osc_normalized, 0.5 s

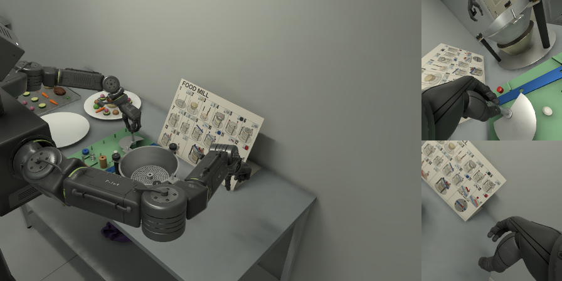R 534 -419 212, 0 0 -100, 100 9 0, 40, tips 13 13 104, 20 65 105, 5 66 105, -8 34 55, -18 33 50. L 586 144 102, 0 0 -100, -26 97 0, 4, tips 13 -31 105, 20 -46 105, 6 -49 106, -8 -33 52, -17 -33 47. Base. Camera -224 -929 1063, 62 50 -60, 66 -75 5

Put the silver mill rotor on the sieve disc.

[0.000, 0.000, 0.000, 0.000, 0.000, 0.000, 0.00, 0.000, 0.000, 0.000, 0.000, 0.000, 0.000, 0.000, 0.000, 0.000, 0.000, 0.000, 0.000, 0.000, 0.000, 0.000, -0.135, -0.262, 0.568, 0.002, -0.002, 0.181, 1.00, 0.003, -0.018, -0.011, -0.001, 0.010, -0.006, -0.002, 0.014, -0.009, 0.001, 0.001, -0.014, -0.003, 0.000, -0.020, 0.000, 0.000, 0.000]
